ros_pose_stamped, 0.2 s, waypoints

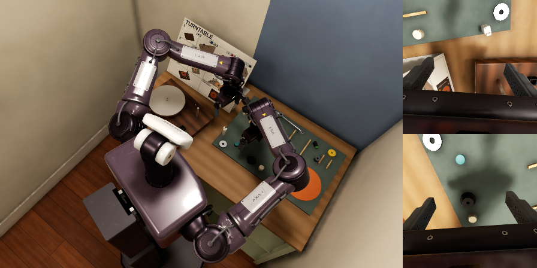R 521 35 123, 0 2 -100, 100 1 0, 110. L 521 211 164, 0 -4 -100, -100 -1 0, 110. Base. Camera -67 -263 1293, 32 34 -88, 79 -60 6
right_pose: {position: {x: 0.5213, y: 0.0354, z: 0.1227}, orientation: {x: -0.704, y: -0.710, z: -0.008, w: 0.007}}
right_gripper: {position: 0.1100}
left_pose: {position: {x: 0.5215, y: 0.2112, z: 0.1636}, orientation: {x: 0.710, y: -0.704, z: 0.013, w: 0.014}}
left_gripper: {position: 0.1100}
base: {forward: 0.0000, left: 0.0000, turn_left: 0.000}

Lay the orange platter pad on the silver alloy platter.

right_pose: {position: {x: 0.5224, y: 0.0309, z: 0.1223}, orientation: {x: -0.707, y: -0.707, z: -0.012, w: 0.008}}
left_pose: {position: {x: 0.5225, y: 0.2066, z: 0.1641}, orientation: {x: 0.709, y: -0.705, z: 0.011, w: 0.012}}
base: {forward: 0.0152, left: -0.0315, turn_left: -0.207}
